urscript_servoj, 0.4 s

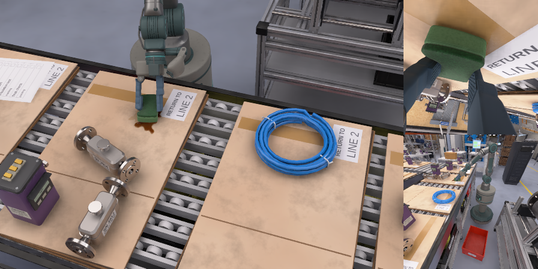R joints 26 -5 137 0 5 0, 462 -210 954, 61 -30 -73, 43 90 0, 47. Torso joints 22. Camera 1456 -448 1975, -61 23 -76, 42 91 -6
servoj([0.4521, -0.0891, 2.3865, -0.0010, 0.0911, -0.0061])
rq_move(122)
set_torso([0.022])

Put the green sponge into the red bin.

servoj([0.3457, -0.0793, 2.3793, 0.0236, 0.0902, -0.0197])
rq_move(126)
